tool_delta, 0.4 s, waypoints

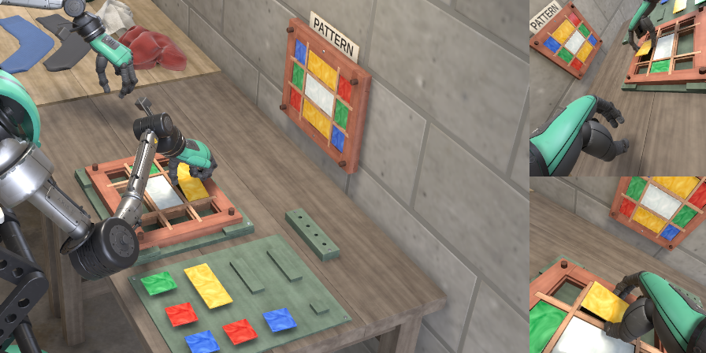R -96 1107 1593, -9 98 19, 88 -1 47, 47, tips 15 15 125, 24 77 126, 7 78 126, -10 41 61, -21 40 55. L -295 1044 1856, 0 100 0, -96 0 29, 26, tips 15 -26 125, 24 -67 126, 7 -67 125, -10 -40 66, -22 -39 59. Base. Camera 1159, 4 57 82, 100 -7 0

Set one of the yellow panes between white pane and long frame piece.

R497499505500500500485t501503499i500499500m500498500r500499501l500500502 L500500500500500500501t499500500i500500500m500500500r500499500l500500500
